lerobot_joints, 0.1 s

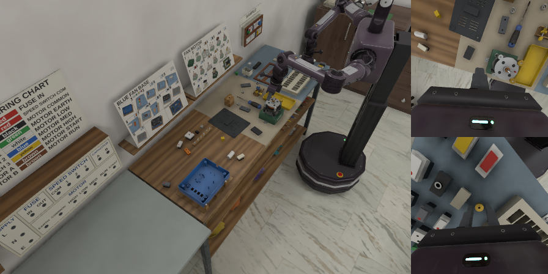R joints 92 60 -124 114 -60 -11 -69, 377 -270 27, 0 0 -100, -50 87 0, 29. L joints 122 65 -120 101 -79 3 119, 512 374 237, 20 7 -98, -7 -99 -8, 0. Torso joints 757. Base. Camera 279 1714 1440, 30 -58 -76, -92 -39 -6
{"right_j1.pos": 92.4, "right_j2.pos": 59.8, "right_j3.pos": -123.7, "right_j4.pos": 114.0, "right_j5.pos": -60.3, "right_j6.pos": -11.2, "right_j7.pos": -69.0, "right_grip.pos": 26, "left_j1.pos": 121.9, "left_j2.pos": 64.5, "left_j3.pos": -119.8, "left_j4.pos": 100.8, "left_j5.pos": -79.4, "left_j6.pos": 3.2, "left_j7.pos": 119.4, "left_grip.pos": 0, "t1.pos": 757.3, "forward.pos": 0.0, "left.pos": 0.0, "turn_left.pos": 0.0}

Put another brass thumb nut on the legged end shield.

{"right_j1.pos": 90.8, "right_j2.pos": 59.2, "right_j3.pos": -124.1, "right_j4.pos": 112.8, "right_j5.pos": -58.5, "right_j6.pos": -12.1, "right_j7.pos": -69.8, "right_grip.pos": 26, "left_j1.pos": 121.9, "left_j2.pos": 64.6, "left_j3.pos": -119.8, "left_j4.pos": 100.8, "left_j5.pos": -79.4, "left_j6.pos": 3.2, "left_j7.pos": 119.4, "left_grip.pos": 0, "t1.pos": 757.3, "forward.pos": 0.0, "left.pos": 0.0, "turn_left.pos": 0.0}
